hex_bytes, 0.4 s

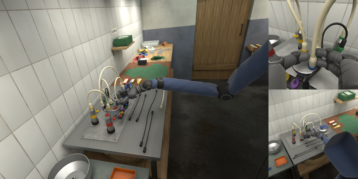R -207 566 924, -94 33 -10, -12 -1 99, 11, tips 0 -19 159, 15 12 159, -15 17 160. Base. Camera 701, -5 47 88, 99 12 0

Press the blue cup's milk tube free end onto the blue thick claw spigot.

8067FE7F6800800800C89800788813800872813800890817800800800
